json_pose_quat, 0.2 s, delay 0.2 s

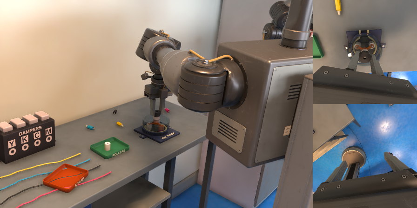R 426 -352 248, 0 0 -100, 0 -100 0, 110. L 626 30 93, 0 0 -100, 5 -100 0, 32. Base. Camera -562 768 700, 79 -49 -38, -50 -86 8
{"right": {"position": [0.426, -0.352, 0.248], "rotation": [0.000, -1.000, 0.000, 0.000], "gripper": 0.110}, "left": {"position": [0.626, 0.030, 0.093], "rotation": [0.001, 1.000, 0.026, 0.001], "gripper": 0.032}, "base": [0.000, 0.000, 0.000]}

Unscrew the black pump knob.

{"right": {"position": [0.426, -0.352, 0.249]}, "left": {"rotation": [0.001, 1.000, 0.023, 0.001], "gripper": 0.042}}
